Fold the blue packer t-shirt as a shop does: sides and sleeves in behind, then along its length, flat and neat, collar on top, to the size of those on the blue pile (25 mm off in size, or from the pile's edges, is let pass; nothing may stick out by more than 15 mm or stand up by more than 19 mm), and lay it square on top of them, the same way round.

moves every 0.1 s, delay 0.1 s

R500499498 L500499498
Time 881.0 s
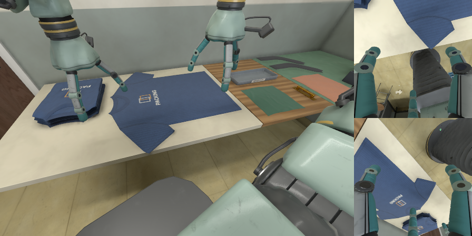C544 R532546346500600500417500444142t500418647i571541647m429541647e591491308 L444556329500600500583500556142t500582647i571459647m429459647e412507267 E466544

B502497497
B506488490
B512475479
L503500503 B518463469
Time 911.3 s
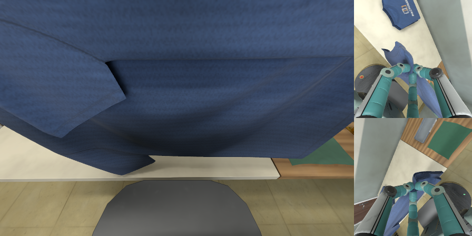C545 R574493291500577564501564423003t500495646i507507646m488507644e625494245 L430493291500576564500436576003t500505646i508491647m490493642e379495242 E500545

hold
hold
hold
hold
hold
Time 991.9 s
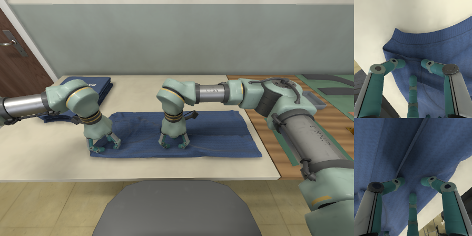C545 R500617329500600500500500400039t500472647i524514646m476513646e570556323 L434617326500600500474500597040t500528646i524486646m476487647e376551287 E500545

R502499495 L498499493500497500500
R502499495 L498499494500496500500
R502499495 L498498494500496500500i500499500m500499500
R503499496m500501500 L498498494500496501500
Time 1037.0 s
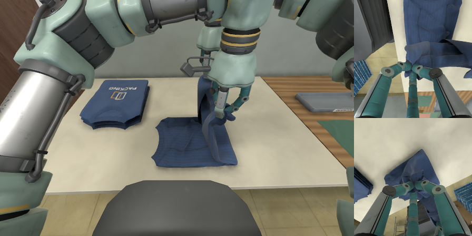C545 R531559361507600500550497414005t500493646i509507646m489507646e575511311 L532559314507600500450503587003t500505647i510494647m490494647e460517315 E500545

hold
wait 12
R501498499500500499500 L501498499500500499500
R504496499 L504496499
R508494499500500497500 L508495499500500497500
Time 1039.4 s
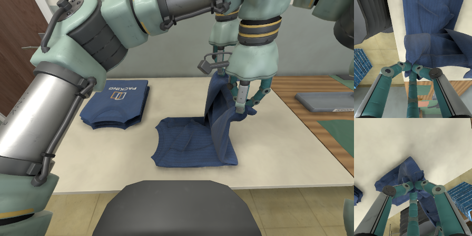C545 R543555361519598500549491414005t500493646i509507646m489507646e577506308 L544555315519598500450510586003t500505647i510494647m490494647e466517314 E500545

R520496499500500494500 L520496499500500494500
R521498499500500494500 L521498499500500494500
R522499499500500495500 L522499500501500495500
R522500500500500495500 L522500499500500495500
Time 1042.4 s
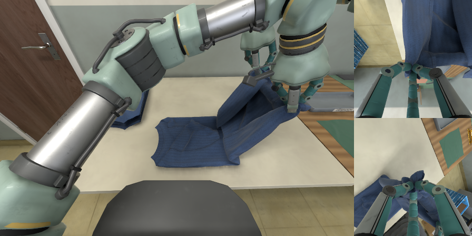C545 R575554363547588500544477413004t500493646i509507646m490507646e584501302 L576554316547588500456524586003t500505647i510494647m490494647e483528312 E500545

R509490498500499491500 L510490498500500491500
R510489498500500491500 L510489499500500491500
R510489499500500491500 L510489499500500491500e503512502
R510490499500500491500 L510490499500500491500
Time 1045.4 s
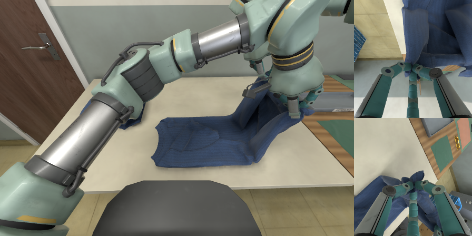C545 R579560362555583500542472414004t500493646i509507646m490507646e585504303 L577559316555583500458528586003t500505647i510494647m490494647e480536316 E500545

R470500497500500504500 L471501498500500505500
R469501497500500504500 L471500498500501505500
R470501498500500504500 L472501498500501505500
R473501498500500505500 L473501498500500504500
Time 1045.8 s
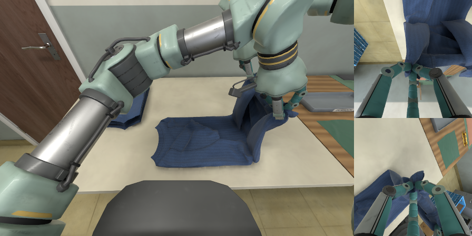C545 R569561362551586500544474414004t500493646i509507646m490507646e581504305 L568560315550586500457525587003t500505647i510494647m490494647e473535318 E500545

R474500498500500504500 L474501498500500504500
R474500498500500504500 L474500498500500504500
R473500498500500504500 L474500498500500504500e482501504
R473501498500500504500 L474500497500500504500
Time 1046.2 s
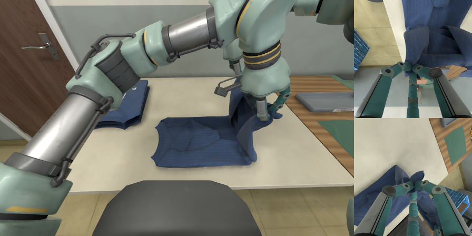C545 R561561362547588500545476414004t500493646i509507646m490507646e578505306 L560561315547589500456523587003t500505647i510494647m490494647e468534319 E500545

R474501498501500504500 L474501498500500504500
R475501498500500503500 L474502498
R475502497 L475503498500500503500
R476504497500500501500 L476505498
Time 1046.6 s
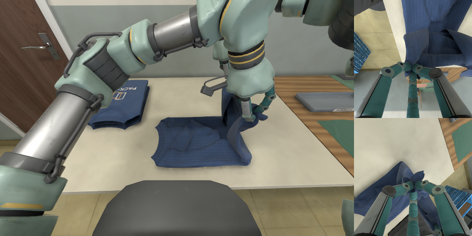C545 R552562361543590500546478414004t500493646i509507646m490507646e574506308 L551562315543590500455521587003t500505647i510494647m490494647e462533320 E500545

R476508498 L477507498
R477510498 L477510498
R477513498 L477512498
R478515498 L477515498
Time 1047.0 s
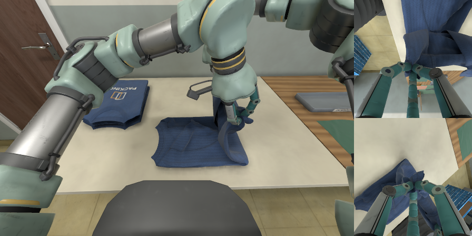C545 R544565361543590500546478414004t500493646i509507646m490507646e569507310 L543565314542591500454521587003t500505647i510494647m490494647e454535321 E500545

R478518498 L478518498
R479519498 L479519498
R480520498 L481520498
R482520498 L482520498
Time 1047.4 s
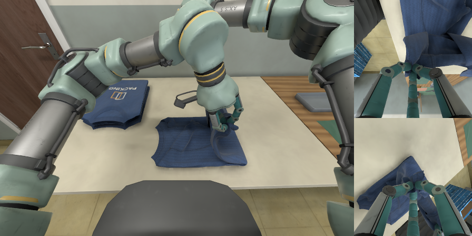C545 R536572361543590500546478414004t500493646i509507646m490507646e564511313 L535571314542591500454521587003t500505647i510494647m490494647e447541322 E500545

R484519498 L484520498
R487517498 L486518498
R489515498 L488515499
R491513498 L491513499
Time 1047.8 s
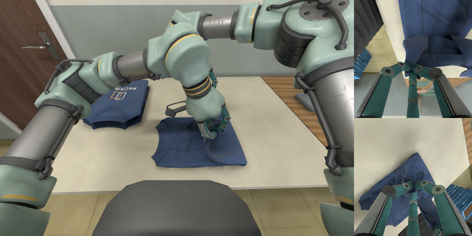C545 R531580360543590500546478414004t500493646i509507646m490507646e560517316 L529579314542591500454521587003t500505647i510494647m490494647e439548323 E500545

R493510498 L493510499
R494508499 L495508498
L497504498
hold
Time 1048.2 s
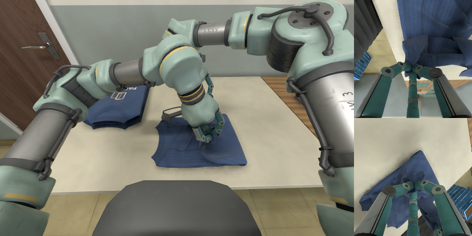C545 R528583360543590500546478414004t500493646i509507646m490507646e558519317 L527583314542591500454521587003t500505647i510494647m490494647e437550322 E500545

hold
R500499498
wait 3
R501499499
hold
L501499499
hold
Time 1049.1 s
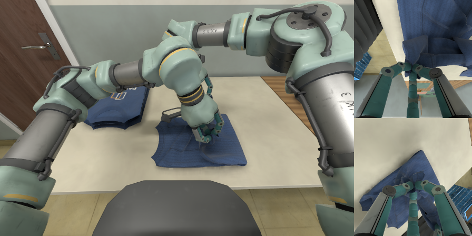C545 R528584360543590500546479414004t500493646i509507646m490507646e558519317 L527583314542591500454521587003t500505647i510494647m490494647e437550322 E500545

hold
hold
R498500498 L498500499500500499500
R496502498 L495502499
R492505498 L492505499
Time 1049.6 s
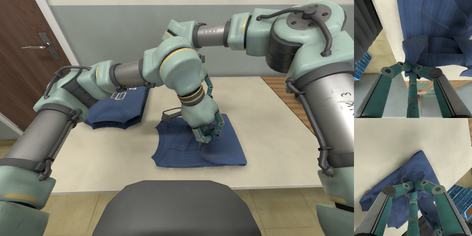C545 R528584360543590500546479414004t500493646i509507646m490507646e558520317 L527583314542591500454521587003t500505647i510494647m490494647e436551322 E500545

R489507499500500499500 L490507498500500499500
R486509498e485514505 L487510498
R485511498 L485512498500500498500
R483512498501500499500 L483514498
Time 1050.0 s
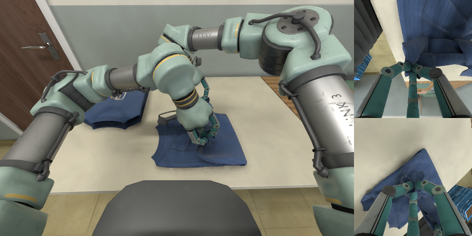C545 R524587360543590500546478414004t500493646i509507646m490507646e554523318 L523586314543590500455521587003t500505647i510494647m490494647e431555322 E500545

R483513498501500498500 L483514498500500498500
R482513498 L483514498
R483514498500500498500 L484514498500500498500
R483514498 L484514498
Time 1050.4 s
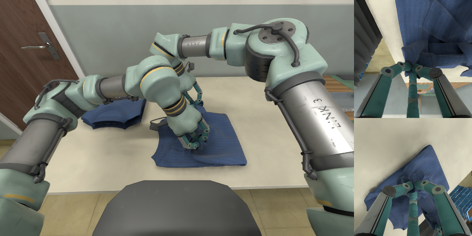C545 R519591360545589501545478414004t500493646i509507646m490507646e549526319 L518591313545589500455522586003t500505647i510494647m490494647e426559320 E500545

R484514499500500499500 L484514499500500498500
R484514499500500499500 L484514499
R484514499500500498500 L484515499500500498500
R484514498 L484515499500500498500
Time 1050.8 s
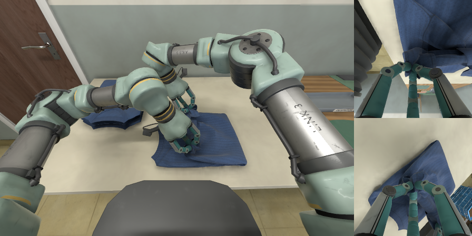C545 R513597360546589500545477414004t500493646i509507646m490507646e542530319 L512596313547588500456524586003t500505647i510494647m490494647e418564317 E500545

R484514498501500498500 L485515499500500498500
R485514498501500498500 L485515499500500498500
R485515499501500497500 L486515498500500498500
R486515498 L486515499500500497500
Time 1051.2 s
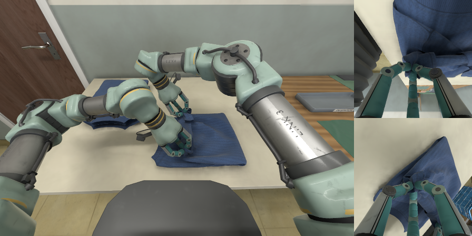C545 R507602360549587500544476414004t500493646i509507646m490507646e534535319 L507602313549587500456525586003t500505647i510494647m490494647e411570313 E500545

R486514498500499498500 L486514499
R489512498500500498500 L488512499500500498500
R491510499500500498500 L490510499
R493508499 L493508499500500499500
